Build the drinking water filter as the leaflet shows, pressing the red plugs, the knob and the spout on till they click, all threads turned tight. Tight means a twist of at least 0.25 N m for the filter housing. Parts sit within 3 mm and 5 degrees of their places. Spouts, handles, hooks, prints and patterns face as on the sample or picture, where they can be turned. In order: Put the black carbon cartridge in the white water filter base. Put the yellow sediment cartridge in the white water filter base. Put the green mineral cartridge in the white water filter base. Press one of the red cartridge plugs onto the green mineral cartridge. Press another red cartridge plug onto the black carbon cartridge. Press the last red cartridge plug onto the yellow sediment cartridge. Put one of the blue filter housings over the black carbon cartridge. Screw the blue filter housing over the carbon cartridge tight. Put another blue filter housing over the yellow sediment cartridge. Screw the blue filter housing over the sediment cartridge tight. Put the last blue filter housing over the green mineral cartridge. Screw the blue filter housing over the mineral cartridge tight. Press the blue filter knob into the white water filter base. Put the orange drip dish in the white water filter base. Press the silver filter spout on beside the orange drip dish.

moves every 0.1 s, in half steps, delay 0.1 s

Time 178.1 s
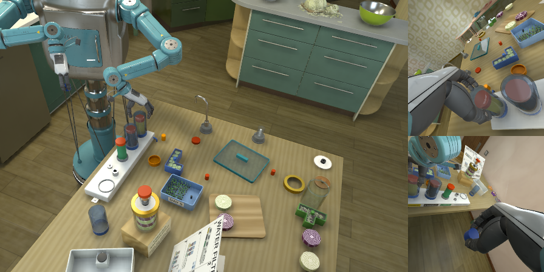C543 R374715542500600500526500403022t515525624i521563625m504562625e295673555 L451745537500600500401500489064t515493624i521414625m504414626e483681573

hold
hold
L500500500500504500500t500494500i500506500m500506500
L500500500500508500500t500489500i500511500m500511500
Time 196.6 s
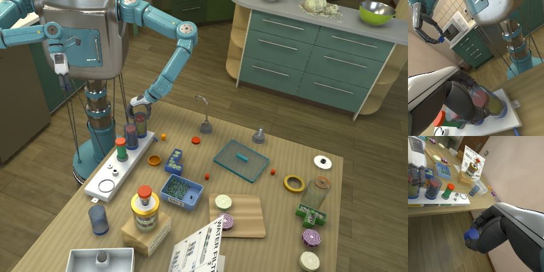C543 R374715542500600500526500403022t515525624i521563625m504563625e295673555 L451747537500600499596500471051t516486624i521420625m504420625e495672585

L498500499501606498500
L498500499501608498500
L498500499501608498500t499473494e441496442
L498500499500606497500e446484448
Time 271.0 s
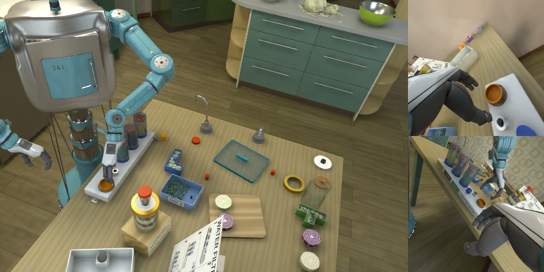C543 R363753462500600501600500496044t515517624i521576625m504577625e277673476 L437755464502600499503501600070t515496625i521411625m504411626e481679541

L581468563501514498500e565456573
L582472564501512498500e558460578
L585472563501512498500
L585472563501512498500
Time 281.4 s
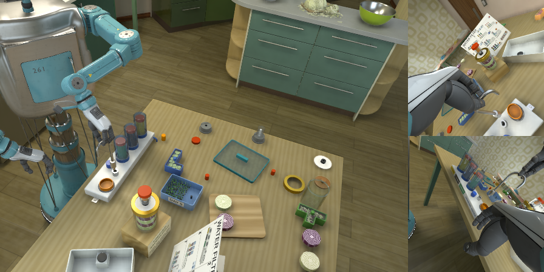C543 R366753454500600501597500522044t515517624i521576625m504577625e278673448 L430714462501600500412501547005t515467624i521446625m504447625e445658537

B496465548
B497475534
B498487518
L503500502
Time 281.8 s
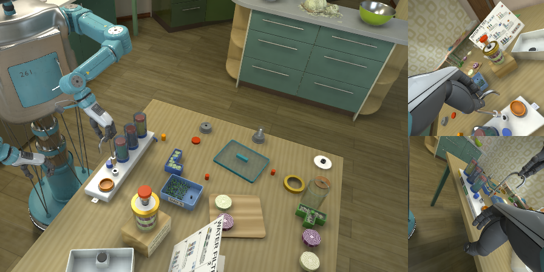C543 R368753450500600501594500535044t515517624i521576625m504577625e283673430 L430714466501600500406501535005t515467624i522446625m504447625e433658544

hold
hold
hold
hold
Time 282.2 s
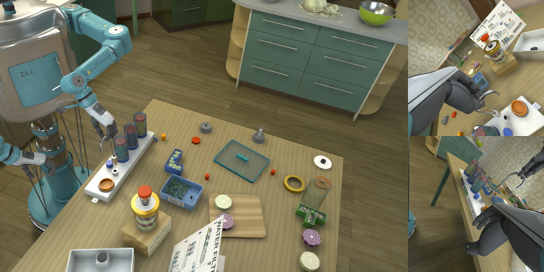C543 R369753451500600501594500535044t515517624i521576625m504577625e283673430 L431714467501600500406501535005t515467624i522446625m504447625e433658544

hold
hold
L499512502500502500500
L495526504500506500500
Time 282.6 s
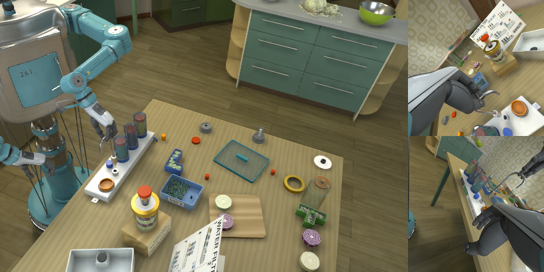C543 R369753451500600501594500535044t515517624i521576625m504577625e283673430 L431714467501600500407501536005t515467624i522446625m504447625e433658544

L494532505499508502500
L496530505499506502500
L499518504
L499506502502502501500
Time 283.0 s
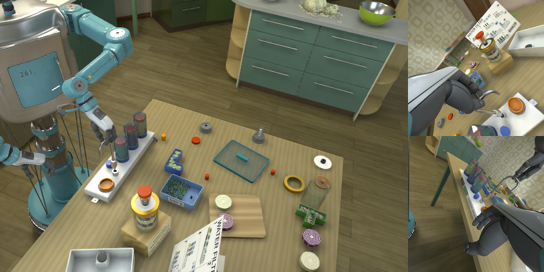C543 R369753451500600501594500535044t515517624i521576625m504577625e283673430 L430720468500600500408500539005t515467624i522446625m504447625e435661545

hold
L500500500500500500500
Lt501485495m500508496
hold
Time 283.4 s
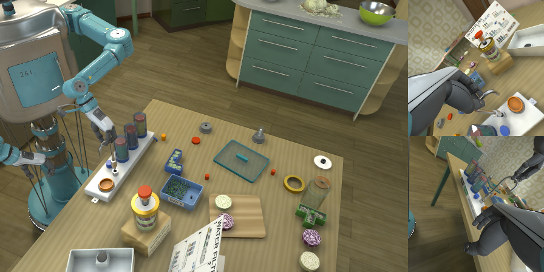C543 R369753451500600501594500535044t515517624i521576625m504577625e283673430 L430720468500600500408500540005t515467624i522446625m504447625e435661545

hold
hold
hold
hold
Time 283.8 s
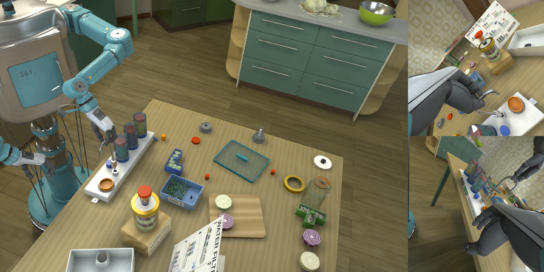C543 R369753451500600501594500535044t515517624i521576625m504577625e283673430 L430720468500600500408500540005t515467624i522446625m503447625e435661545

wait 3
L500504500
L500508500500502500500
L502510501
L502510501
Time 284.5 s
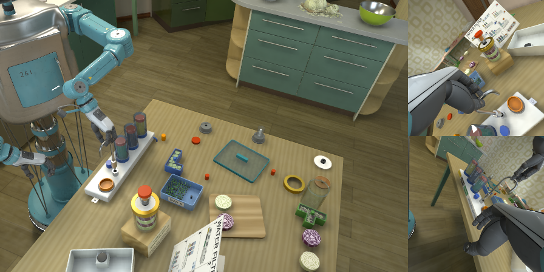C543 R369753451500600501594500535044t515517624i521576625m504577625e283673430 L430721468500600500409500541005t515467624i522446625m503447625e435662545

L502510501
L500512500
L501512498
L501512496
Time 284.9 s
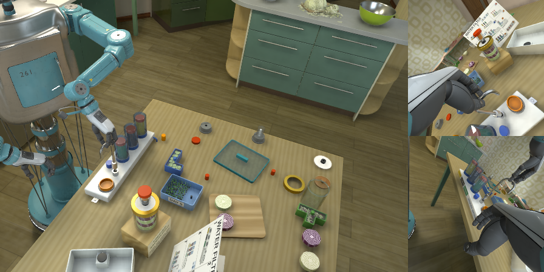C543 R369753451500600501594500535044t515517624i521576625m504577625e283673430 L430724468500600500409500541005t515467624i522446625m503447625e435664545

L500512490
L501512486
L503514487
L502516491
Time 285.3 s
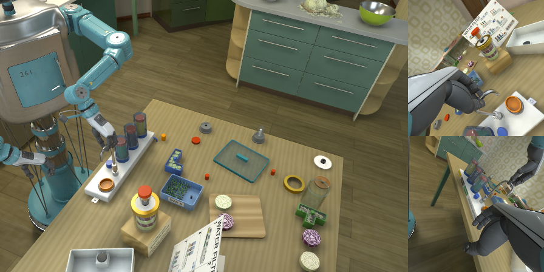C543 R369753451500600501594500535044t515517624i521576625m504577625e283673430 L430727466500600500409500541005t515467624i522446625m503447625e433666543

L500510497498502499500
L500502500
hold
hold
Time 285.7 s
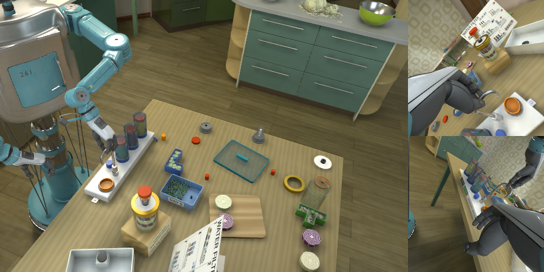C543 R369753451500600501594500535044t515517624i521576625m504577625e283673430 L430728465500600500409500541005t515467624i522446625m503447625e433666543

L500500500i498508497m501509495
hold
hold
Lt500493498i500504498m501504498
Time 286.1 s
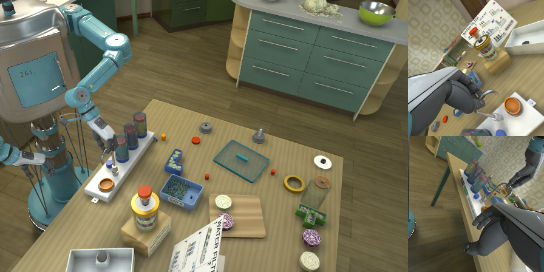C543 R369753451500600501594500535044t515517624i521576625m504577625e283673430 L430728465500600499409500541004t515466624i520446625m503448625e433666543

Lt500501500i501500500m500500501
Li501499500m500499500
Lt500501500i501498500m500498500
Lt500502500i500498500m500498500
Lt500503500i500497500m500497500
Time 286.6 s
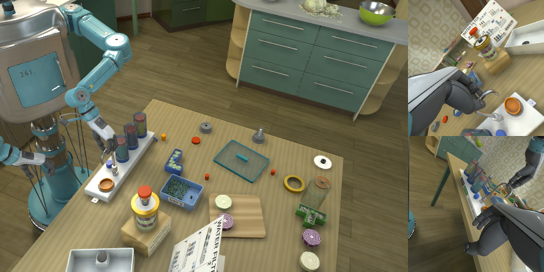C543 R369753451500600501594500535044t515517624i521576625m504577625e283673430 L430728465500600499409500541008t515468624i521444626m503446625e433666543

Lt500504500i500494500m500492500
Lt500501500
Lt500498500m501495500
hold
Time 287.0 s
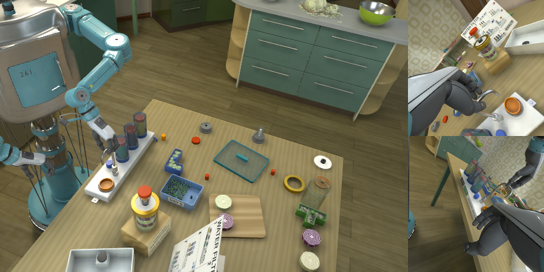C543 R369753451500600501594500535044t515517624i521576625m504577625e283673430 L430728465500600499409500541018t515472624i521439625m503439625e433666543

hold
hold
L500496500500498500500
L499488502500494500500
L497482500500492500500
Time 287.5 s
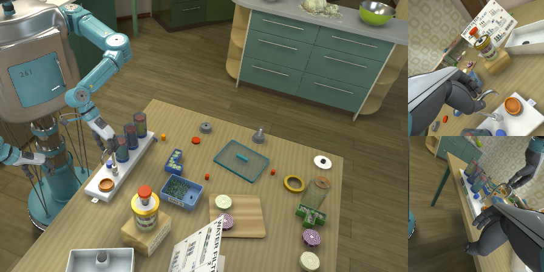C543 R369753451500600501594500535044t515517624i521576625m504577625e283673430 L430728465500600499409500540017t515469624i522437625m504437625e433666543

L496480502500490500500e495484494
L497484500
hold
hold
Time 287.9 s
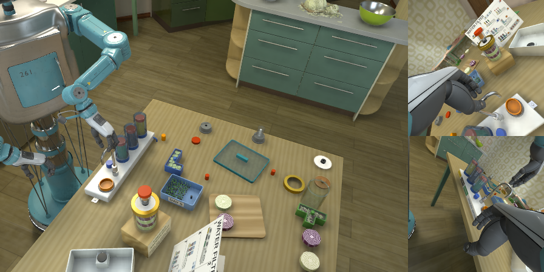C543 R369753451500600501594500535044t515517624i521576625m504577625e283673430 L430724465500600499407500536017t515469624i522437625m504437625e432664542

hold
Lt500494500i500505500m500505500
hold
Lt500494500i500506500m500506500
Lt500495500i500506500m500506500
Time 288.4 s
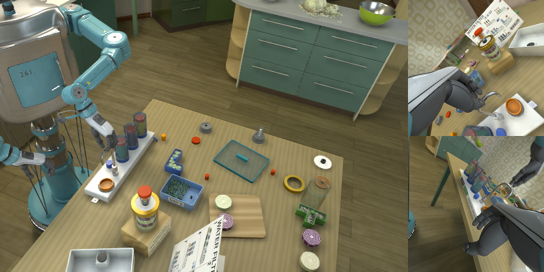C543 R369753451500600501594500535044t515517624i521576625m504577625e283673430 L430724465500600499407500536006t515464625i522442626m504442626e432664542

Lt500495500i500506500m500506500
Lt500495500i500506500m500505500
Lt500496499i499504499m500502499
Lt502483494i498513495m500507497
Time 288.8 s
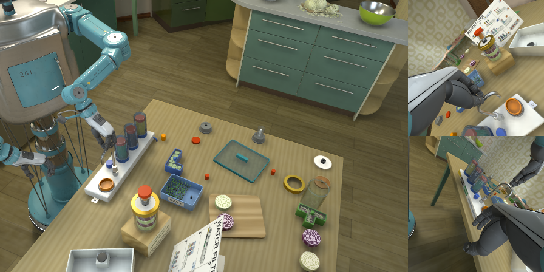C543 R369753451500600501594500535044t515517624i521576625m504577625e283673430 L430724465500600499407500536000t515459625i522448626m504448626e432664542

Lt504470485i497521489m501511494
Lt503477489i498517492m501508496
Lt502487494i499510495m500503498
Lt501496498i499504498m499500500
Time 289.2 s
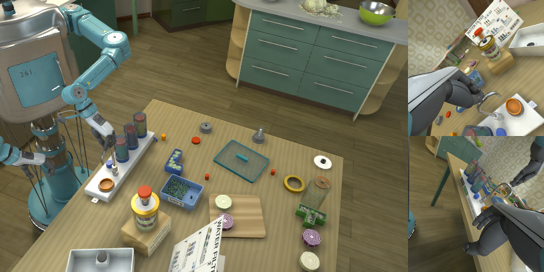C543 R369753451500600501594500535044t515517624i521576625m504577625e283673430 L430724465500600499407500536000t515455623i523450625m505451624e432664542

L500504500t500501500i499501500m499499501
L500512500i499501500
L500518500t500499499
L500518500
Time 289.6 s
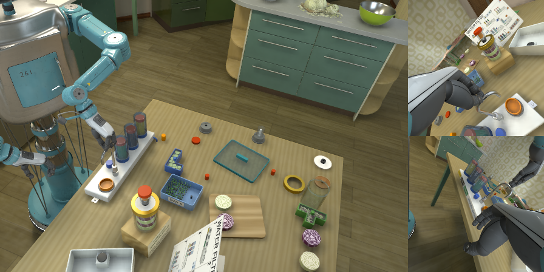C543 R369753451500600501594500535044t515517624i521576625m504577625e283673430 L430726465500600499407501536000t515458624i522449626m504451624e432664542

L499524502502498501500i500502499
L499528502
L498530503502500501500t501489496i499507497m500499501
Lt501494499i499504499m500498502
